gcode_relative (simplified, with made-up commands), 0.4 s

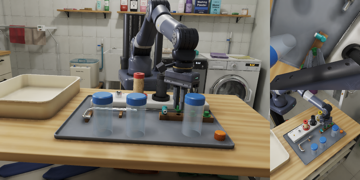R 700 -18 59, 0 0 -100, -87 -50 0, 14. Camera 1370 -334 318, -93 22 -28, 22 98 3

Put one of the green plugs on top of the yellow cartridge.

G91 G1 X-24.6 Y15.6 Z72.5 A0.0 B0.0 C0.0 S0.0
